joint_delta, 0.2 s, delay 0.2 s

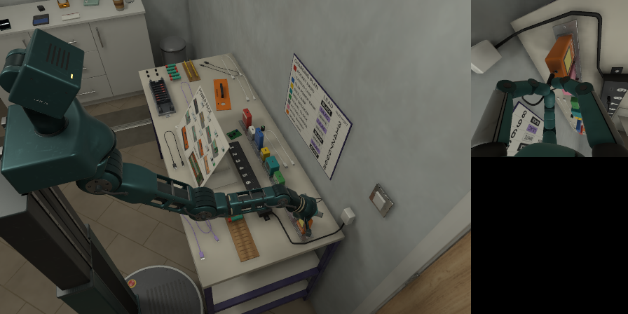R joints 7 39 51 -16 -38 -123, 729 -56 146, 44 26 -86, -67 73 -12, 2, tips 0 -8 136, 11 6 152, -7 4 137. Torso joints 815. Base. Camera 226 -608 1298, 22 60 -77, 95 -33 1

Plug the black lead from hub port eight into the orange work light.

R501509504510462483498t500509494i498499501m511493490 B500500500
